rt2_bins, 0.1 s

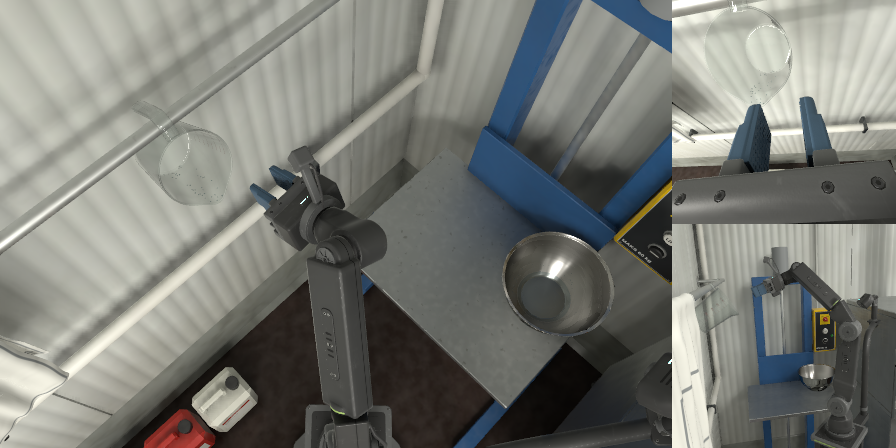R 318 120 1521, 62 71 -33, 75 -66 1, 29. Camera -96 8 2316, 41 2 -91, 2 -100 -1

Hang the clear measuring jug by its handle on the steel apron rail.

0 128 128 128 128 128 128 175
